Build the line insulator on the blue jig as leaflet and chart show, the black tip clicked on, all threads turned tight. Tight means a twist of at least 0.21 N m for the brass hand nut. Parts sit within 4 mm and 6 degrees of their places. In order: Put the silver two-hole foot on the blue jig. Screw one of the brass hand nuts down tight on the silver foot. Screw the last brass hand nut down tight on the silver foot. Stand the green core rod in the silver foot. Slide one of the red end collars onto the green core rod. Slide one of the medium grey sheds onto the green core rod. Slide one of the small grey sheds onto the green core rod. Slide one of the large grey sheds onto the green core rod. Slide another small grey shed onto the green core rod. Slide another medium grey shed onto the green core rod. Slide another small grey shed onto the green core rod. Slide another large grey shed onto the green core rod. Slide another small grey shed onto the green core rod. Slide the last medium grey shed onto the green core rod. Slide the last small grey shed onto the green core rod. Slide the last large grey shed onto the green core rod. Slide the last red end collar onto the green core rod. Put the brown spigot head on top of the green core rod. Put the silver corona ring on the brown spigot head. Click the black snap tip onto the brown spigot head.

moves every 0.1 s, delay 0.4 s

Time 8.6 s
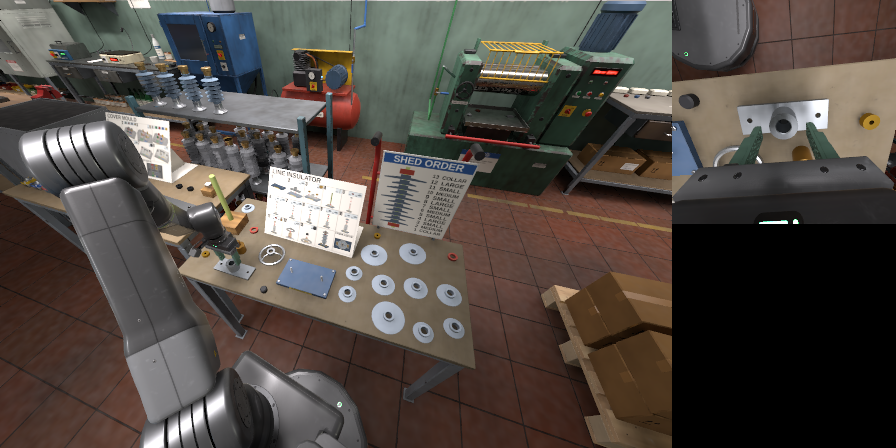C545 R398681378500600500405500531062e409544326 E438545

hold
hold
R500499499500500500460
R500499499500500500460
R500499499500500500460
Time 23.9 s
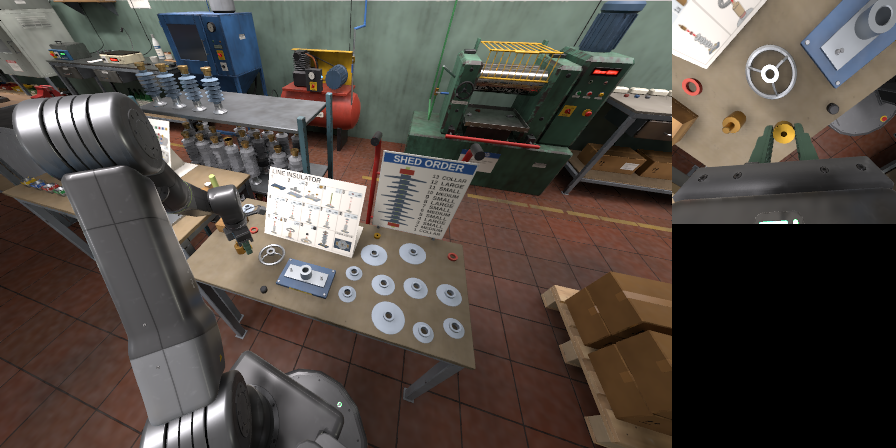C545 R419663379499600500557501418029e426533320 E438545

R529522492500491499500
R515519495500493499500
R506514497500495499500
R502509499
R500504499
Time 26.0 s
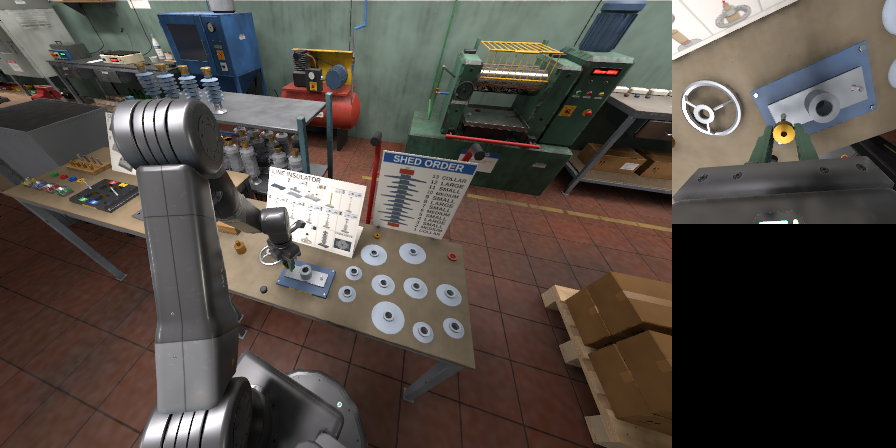C545 R455677371500600500581499441029e442537328 E438545

R500504499
R500505499
R500505499
R500505499
R500505499
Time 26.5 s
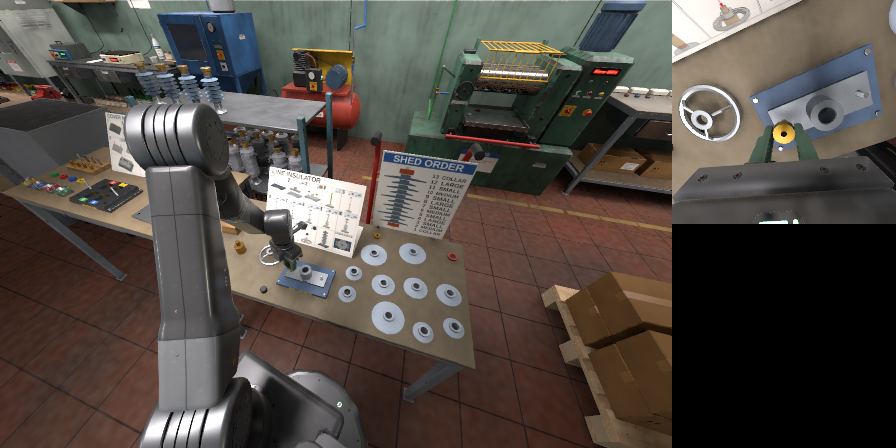C545 R456680372499600500581501441029e443539330 E438545

R500505499
R500505499
R500504499
R500503500
hold
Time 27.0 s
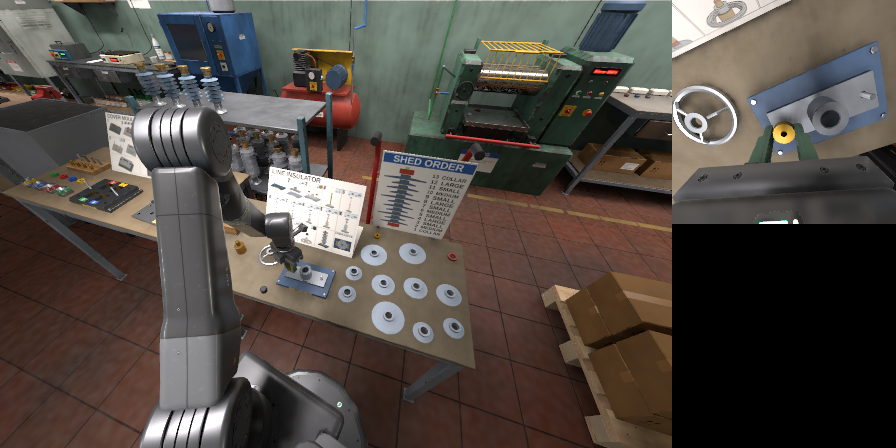C545 R456683372499600500581501441029e443541333 E438545

hold
R500501499500511500500
R500500499500524500500
R500500499500538500500
R500500499500549500500
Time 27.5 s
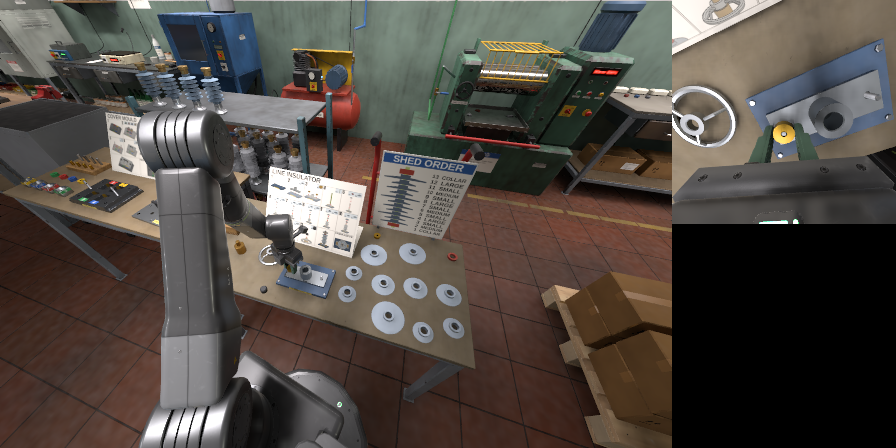C545 R456684372499600500581501441029e443542334 E438545

R500500499500555500500
R501500499500555500500
R501500499500555500500
R501500499500555501500
R500500499500555501500
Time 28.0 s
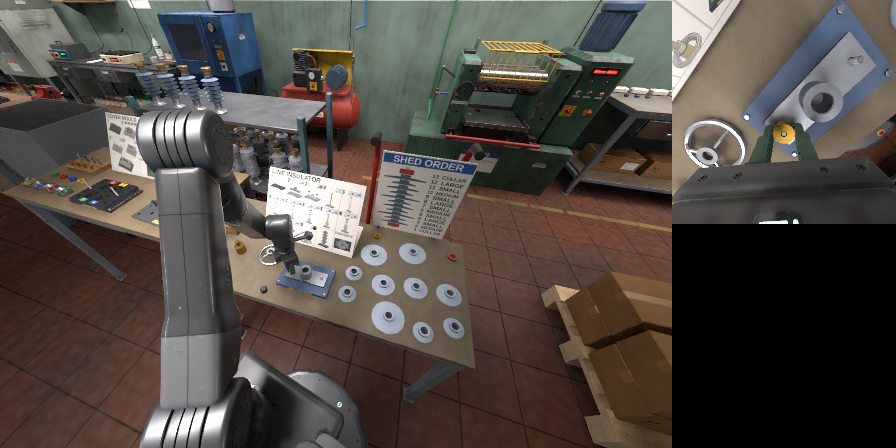C545 R456684372500600501541501409029e442542334 E438545

R500500499499555500500
R500500498499555500500
R500500498500555501500
R500500498500555501500
R500500498500555501500
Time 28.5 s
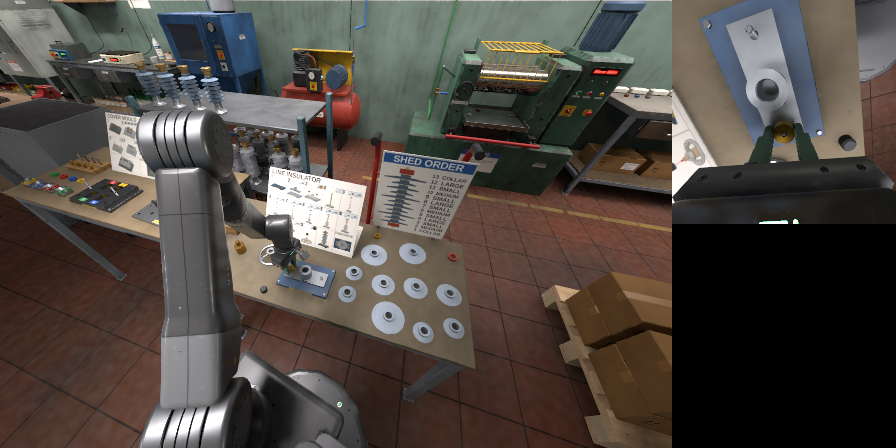C545 R456684372500600501443501418029e442542334 E438545

R500500498499555501500
R500500498499555501500
R500500498500555501500
R500500498500555501500
R500500498500556501500
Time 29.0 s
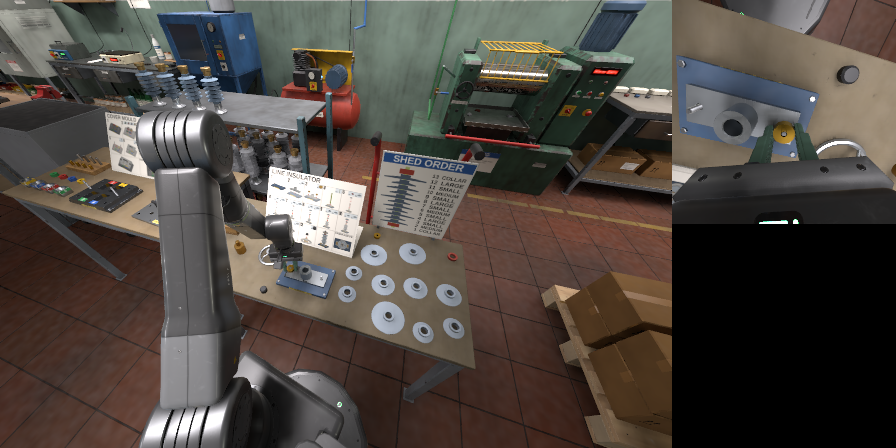C545 R456685372500600501400500496029e442542334 E438545

R499500498500556501500
R499500499500555500500
R499500499500555500500
R499500499500555501500
R499500499500555501500
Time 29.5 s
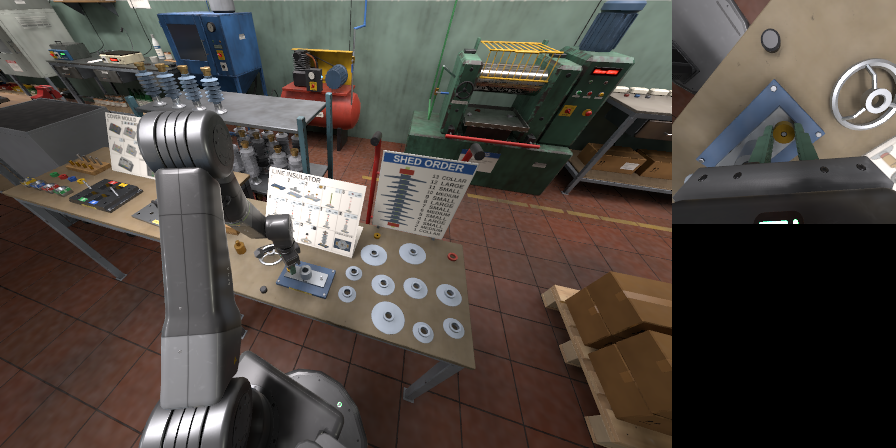C545 R456685372500600500454500589029e442542334 E438545

R499500499500555500500
R499500499500553500500
R499500499500544501500
R500500499500532501500
R500500499500517500500
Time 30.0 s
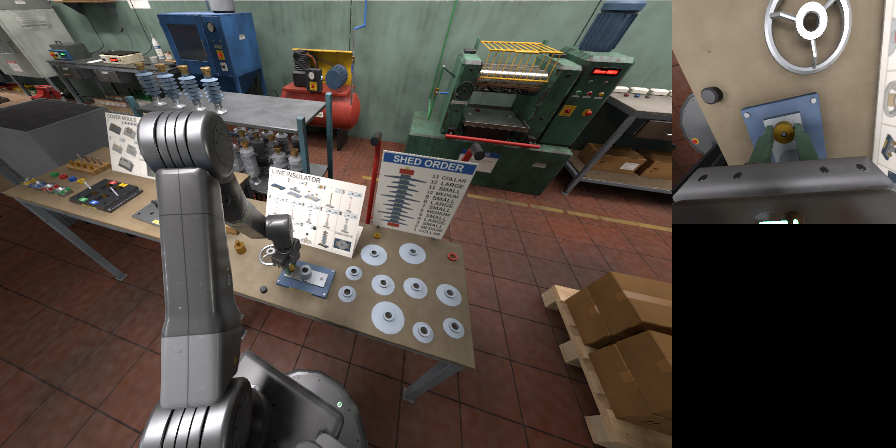C545 R456685372500600500552500586029e442542334 E438545

hold
hold
hold
R500500499500488500510
R500500499500473500509
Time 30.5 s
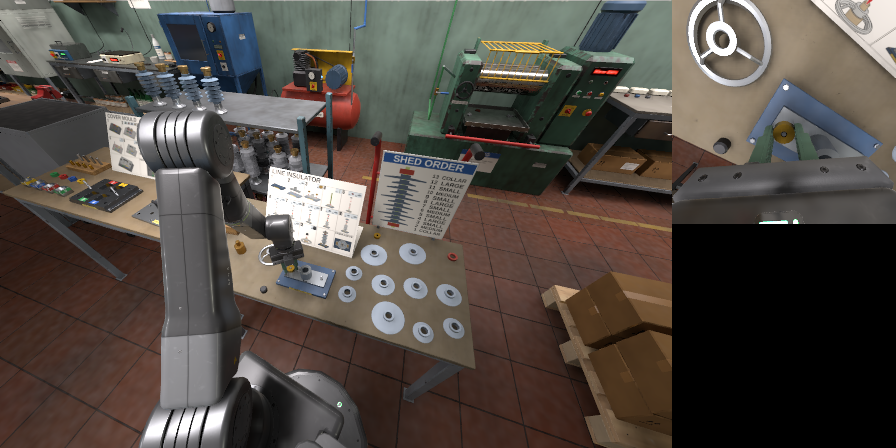C545 R456685372500600500594500534029e442542334 E438545

R500500499500458500500
R500500500500447500500
R499499500500442500500
R499499499500441500500
R500499499501441500500
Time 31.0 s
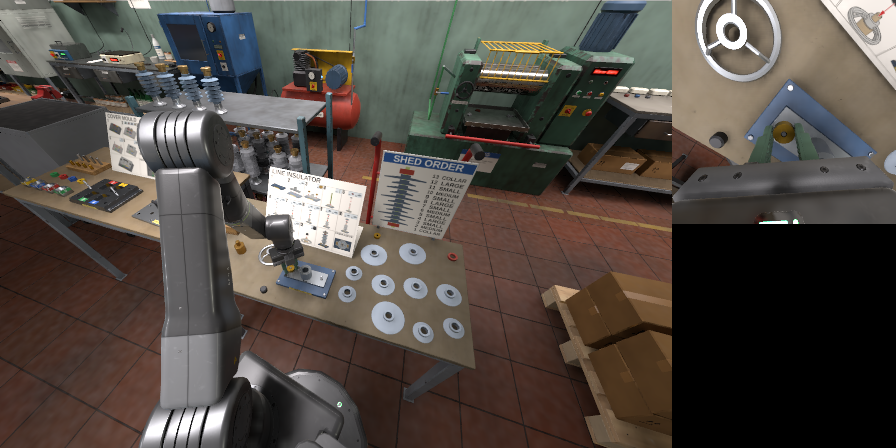C545 R456685372500600500587500550038e442542334 E438545

R500499499501441500500
R500499499500440500500
R500500499500440500500
R500500500500441500500
R500499499500441499500
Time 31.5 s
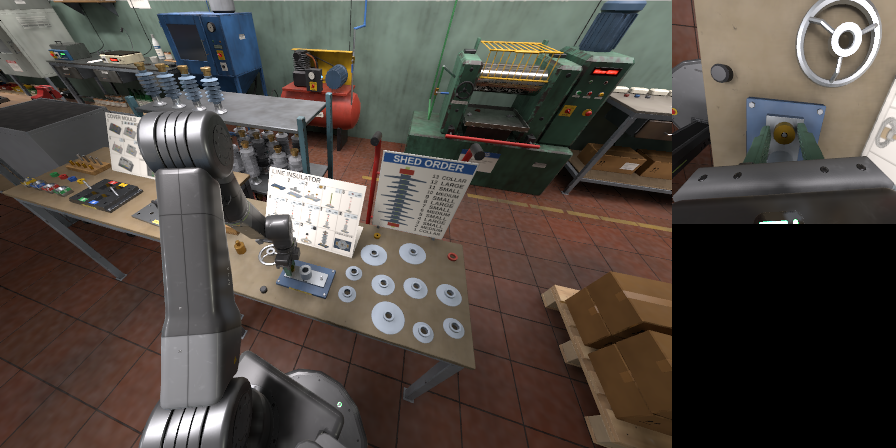C545 R456685372500600500500500600038e442542334 E438545

R500499499501440499500
R500499499501440500500
R500499499500441500500
R500500499500441499500
R500500499500441499500
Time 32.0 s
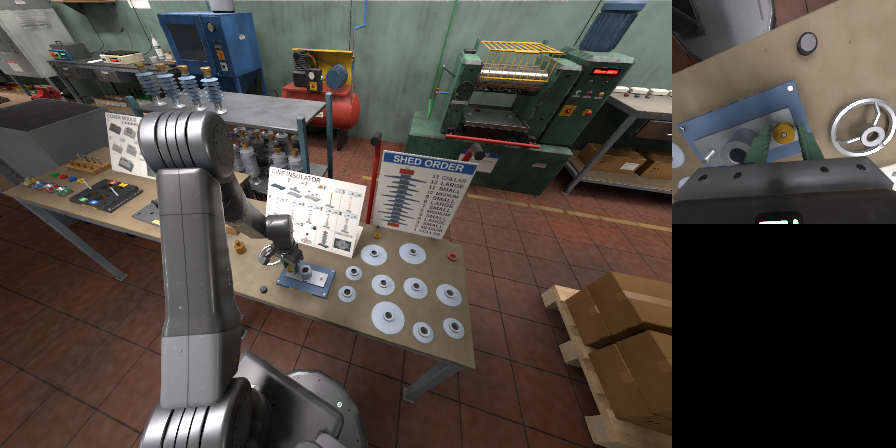C545 R456685372500600500411500545038e442542334 E438545

R500499499500441500500
R500499500500440500500
R500499500501440500500
R500500499501441500500
R500500499500441499500
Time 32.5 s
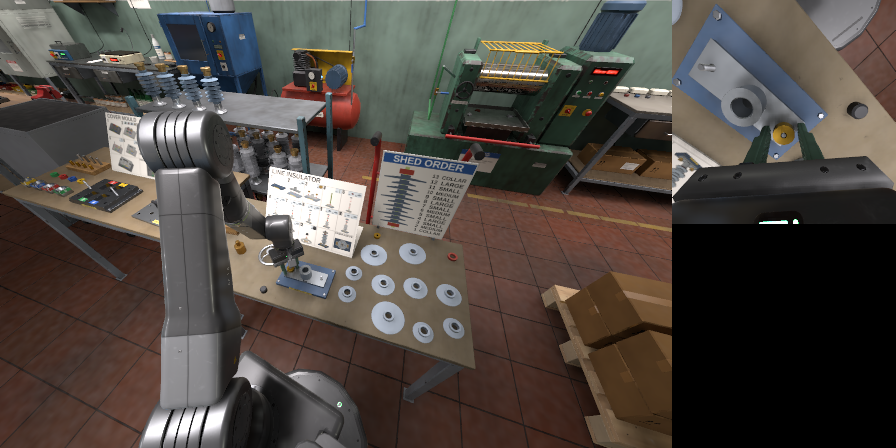C545 R456685372500600500420500440038e442542334 E438545

R500499499500441499500
R500499499500441500500
R500499499500440500500
R500500499501442500500
R500500499501453500500
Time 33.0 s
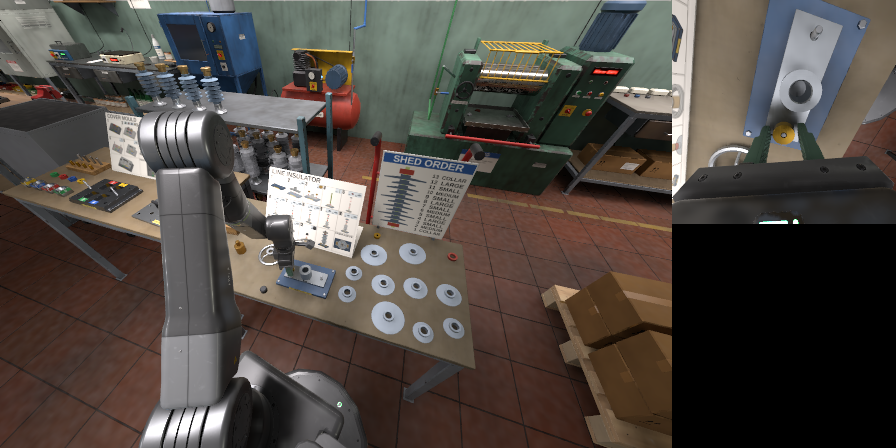C545 R456685372500600500518500402038e442542334 E438545

R500499499500468500477
R500499499500494500500
R500499499500520500500
R500500499500540500500
R500500499500553500500
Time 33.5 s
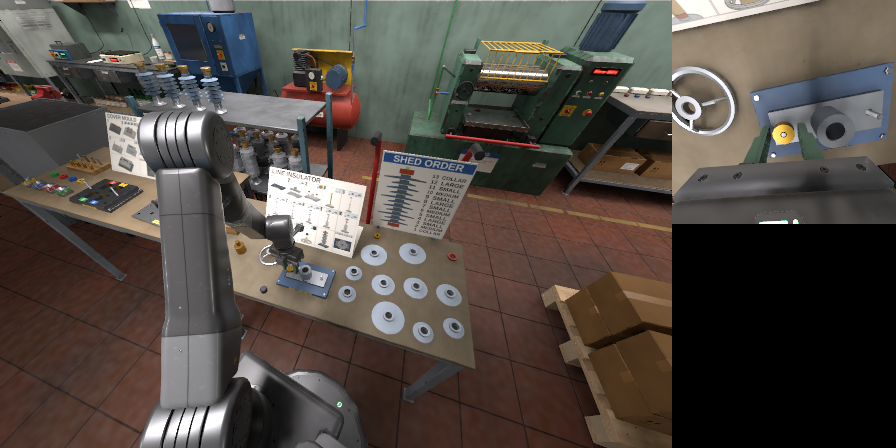C545 R456685372500600501594501465038e443542334 E438545

R500500499500559500500
R500500499500560500500
R500500499500559500500
R500500499500559501500
R500500499500560501500
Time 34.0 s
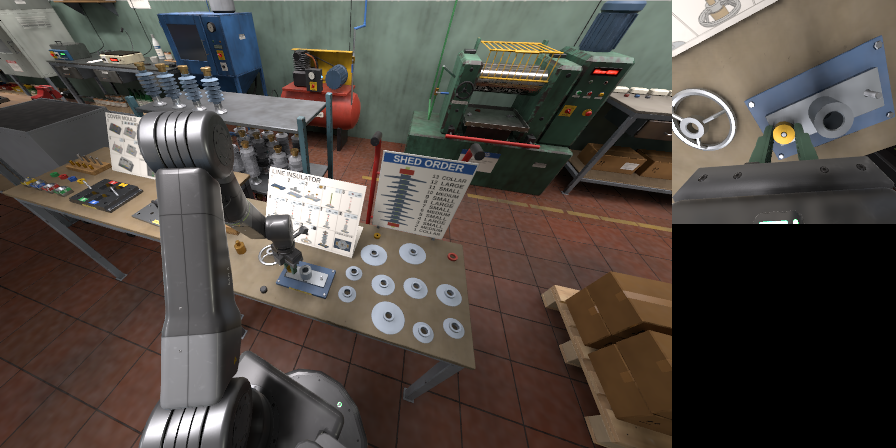C545 R456685372500600500572501431028e442542334 E438545

R500500499500560500500
R500500499499559500500
R500500499500559501500
R500500499500560501500
R500500499500560501500
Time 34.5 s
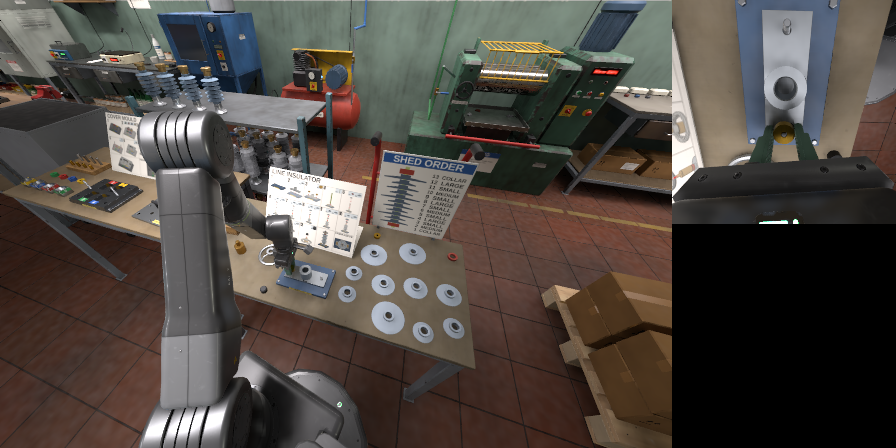C545 R456685372499600501470501405028e442542334 E438545

R500500499499559500500
R500500499499559501500
R500500499500560501500
R500500499500560500500
R500500499500559500500
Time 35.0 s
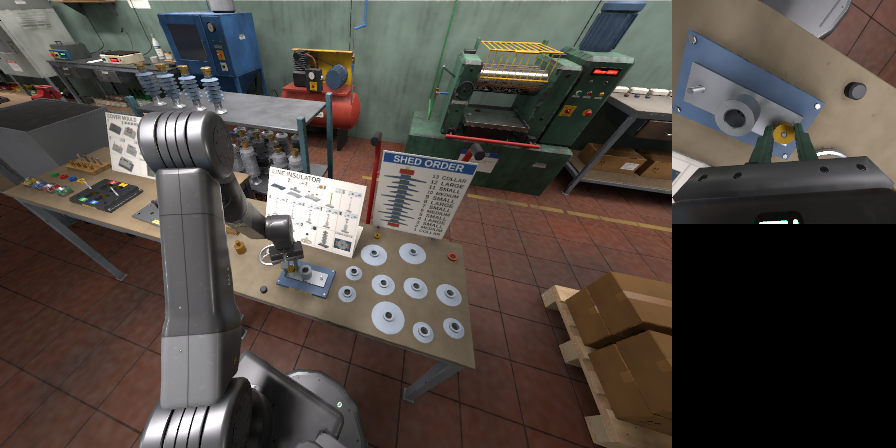C545 R456685372500600501404500474028e442542334 E438545

R500500499500559500500
R500500499500560500500
R500500499500560500500
R500500499500559500500
R500500499500559500500
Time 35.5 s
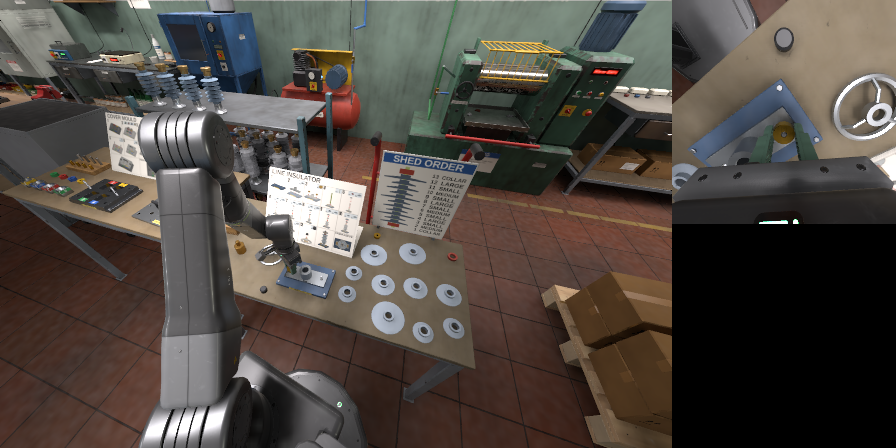C545 R456685372500600500442500581028e442543334 E438545

R500500499500559501500
R500500499500558501500
R500500499500548500500
R500499499500534500500
R500499499500518500500
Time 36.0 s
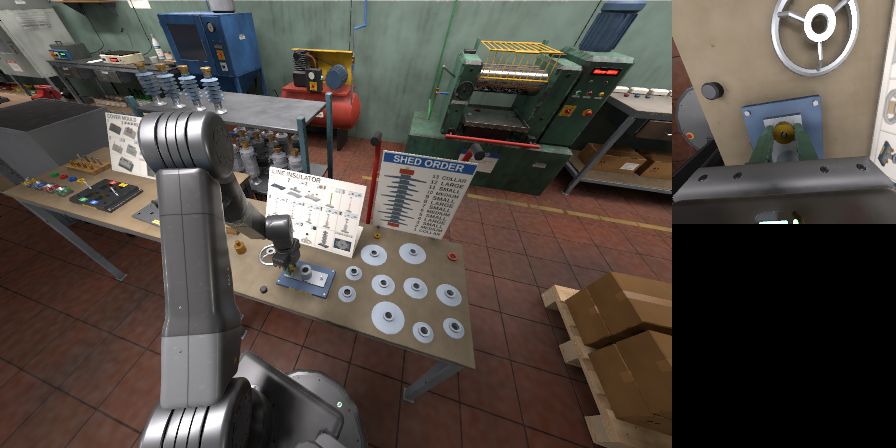C545 R456685372500600500547500588028e442543334 E438545

R500499499500506500500
hold
hold
R500499499500488500510
R500499499500473500500
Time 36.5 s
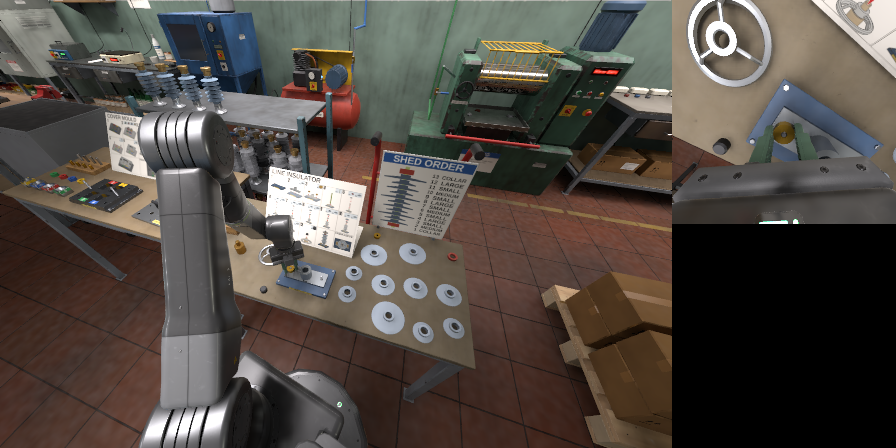C545 R456685372500600501594500534028e442543334 E438545

R500499499500458500500
R500499499500447500500
R500499499500442500500
R500500499501441500500
R500500499501440500500
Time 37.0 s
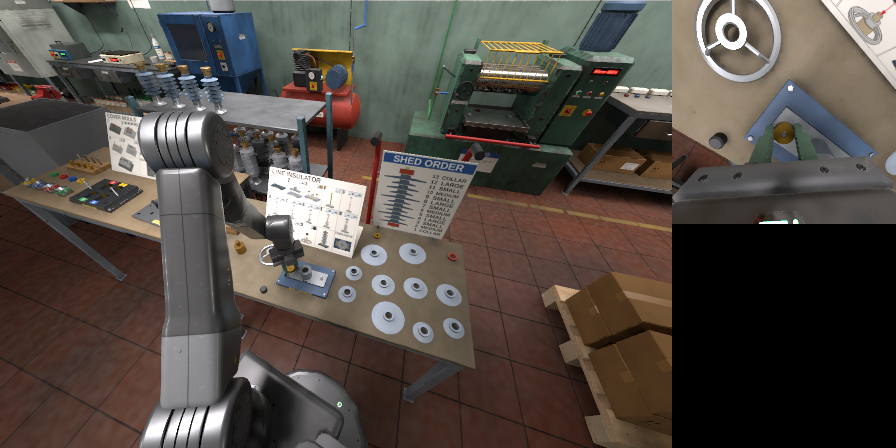C545 R456685372500600500590500544028e442543334 E438545

R500499499500440499500
R500499500500441499500
R499499500500441500500
R500500499500441500500
R500500499500441500500
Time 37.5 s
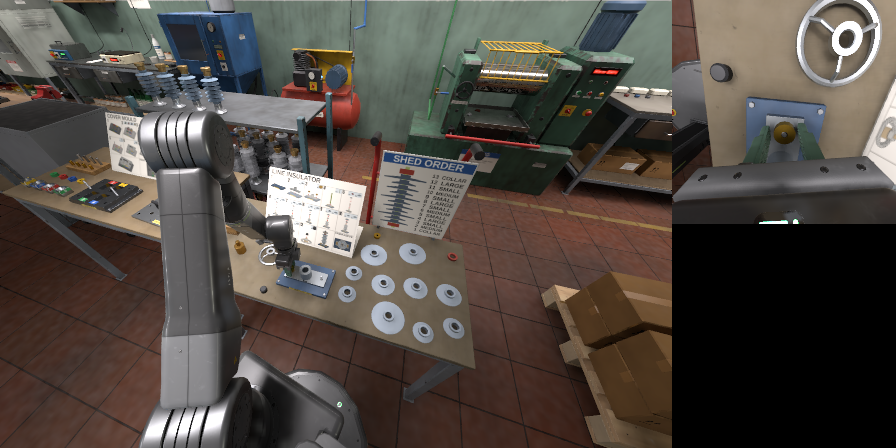C545 R456685372499600501500499600038e443543334 E438545

R500499499500440500500
R500499499501440500500
R500499499501441500500
R500500499500441499500
R500499499500441499500
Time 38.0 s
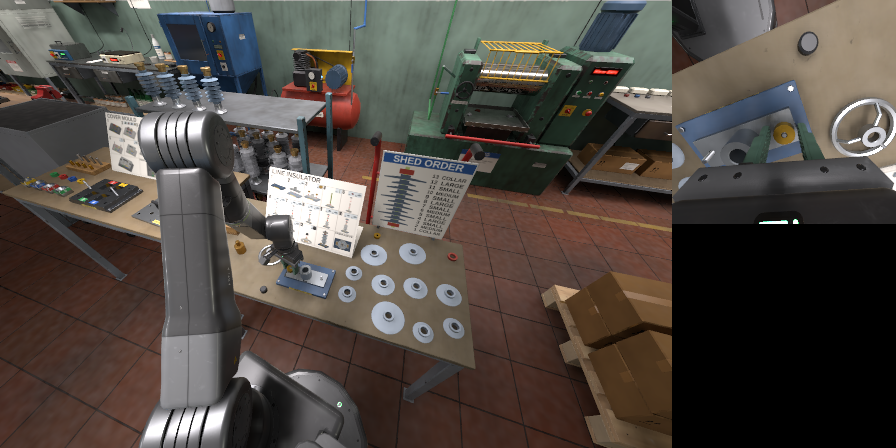C545 R456685372500600500411499545038e442543334 E438545

R500499499500440500500
R500499499500440500500
R500500500501441500500
R500500499501441500500
R500500499501441499500
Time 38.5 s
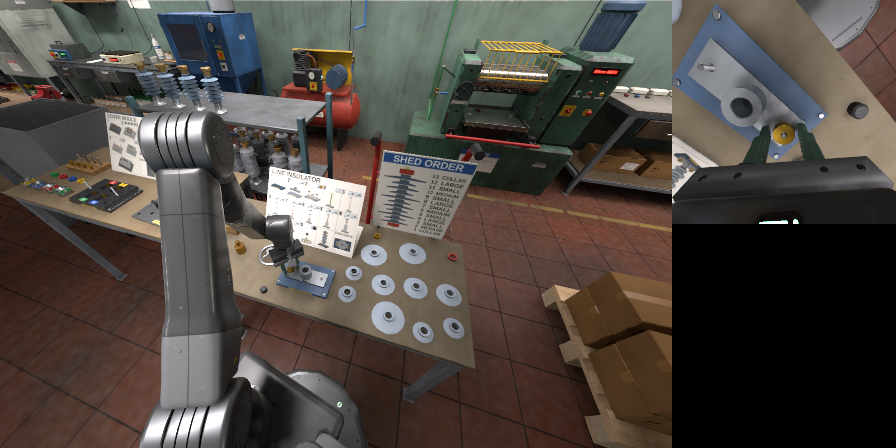C545 R456685372500600500414500449038e442543334 E438545

R500499499500441499500
R499499499500440500500
R500499499500440500500
R500499499501443500500
R500499499501453500500
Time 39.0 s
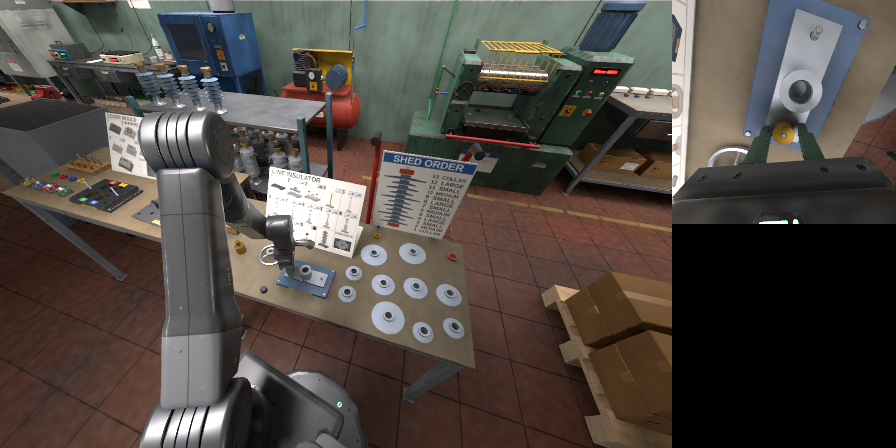C545 R456685372499600500507500400038e442543334 E438545

R500500500500468500477
R500500500500494500500
R500499499500519500500
R500499498500540500500
R500499499500553500500
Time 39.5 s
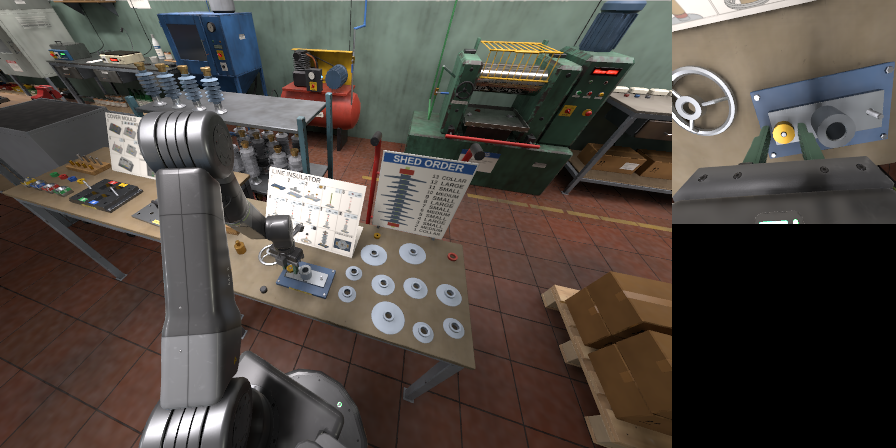C545 R456685372499600501594501465038e442542334 E438545

R500499499500559500500
R500499499500560500500
R500499499500560501500
R500499499500559501500
R500499499500559500500
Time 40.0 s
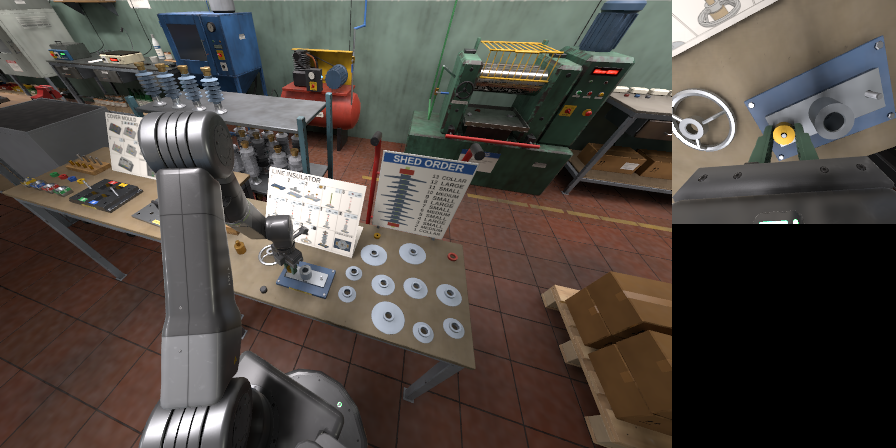C545 R456685372500600501572501431029e442543334 E438545

R500499499500560500500
R500499499500560501500
R500499499500559501500
R500499499500559501500
R500499499499560501500
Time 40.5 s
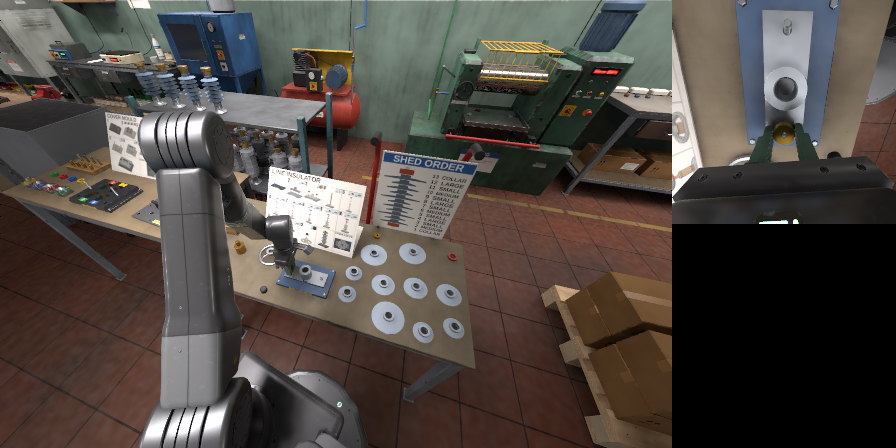C545 R456685372500600501481501402029e442543334 E438545

R500499499499560501500
R500499499500559501500
R500499499500559501500
R500499499500560501500
R500499499500560500500
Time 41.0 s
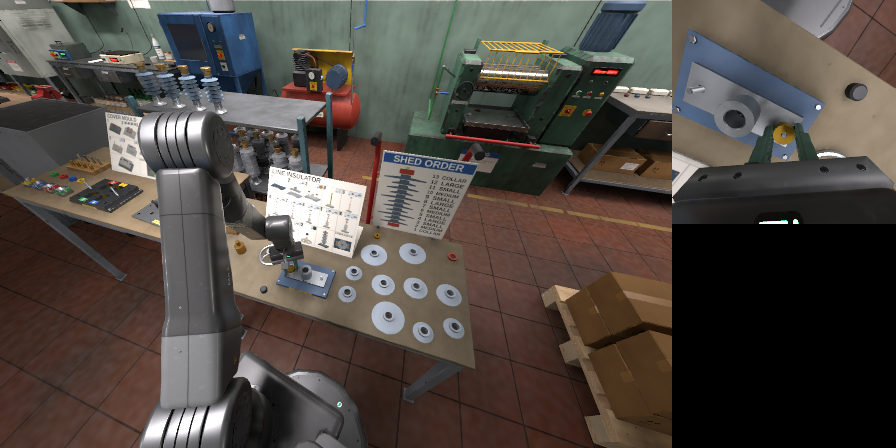C545 R456685372500600500401500484029e442543334 E438545

R500499499500559500500
R500499499500559500500
R500499499500560500500
R500499499500560500500
R500499499500559500500
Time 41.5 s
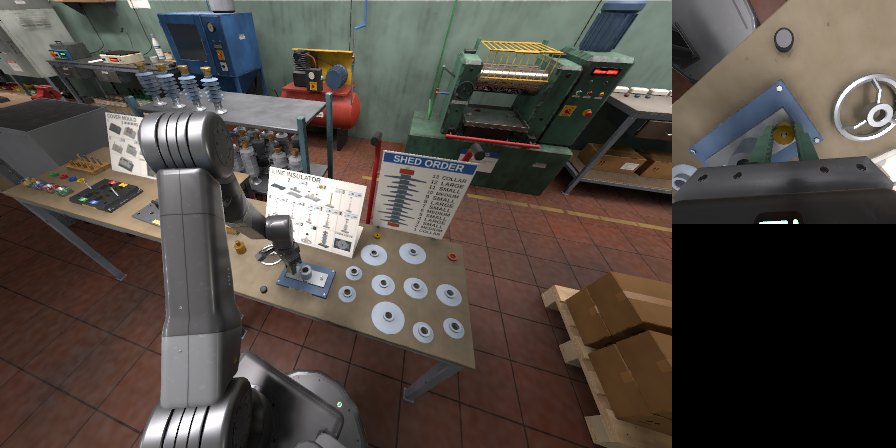C545 R456685372500600500433500575029e442543334 E438545

R500499499500559500500
R500499499500557501500
R500499499500547501500
R500499499500534500500
R500499499500519500500
